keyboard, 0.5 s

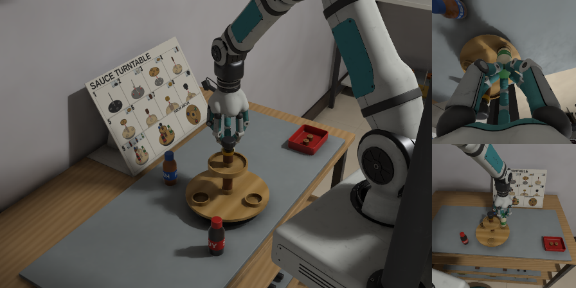R 34 760 1191, 0 100 0, 95 0 -31, 19, tips 0 -16 147, 17 -5 146, 11 15 146, -11 15 147, -16 -5 146. Base. Camera 931, 0 55 84, 100 0 0

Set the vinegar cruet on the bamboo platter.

> f17 x14
